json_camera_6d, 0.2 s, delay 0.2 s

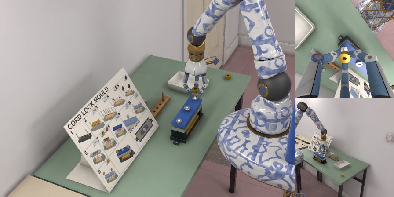R 201 -40 1890, 5 81 58, -21 58 -79, 25, tips 0 -20 146, 17 10 146, -18 11 146. Base. Camera 1209, -5 -82 -57
{"arm": {"position": [0.201, -0.040, 1.890], "rotation": [0.977, 0.079, -0.197, -0.206, 0.576, -0.791], "gripper": 0.025, "thumb": [0.000, -0.020, 0.146], "index": [0.017, 0.010, 0.146], "middle": [-0.018, 0.011, 0.146]}, "base": [0.000, 0.000, 0.000]}

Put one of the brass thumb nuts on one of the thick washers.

{"arm": {"position": [0.201, -0.026, 1.901], "rotation": [0.977, 0.080, -0.196, -0.205, 0.586, -0.784], "gripper": 0.010, "thumb": [0.000, -0.006, 0.139], "index": [0.003, -0.001, 0.138], "middle": [-0.003, -0.001, 0.137]}, "base": [0.000, 0.000, 0.000]}
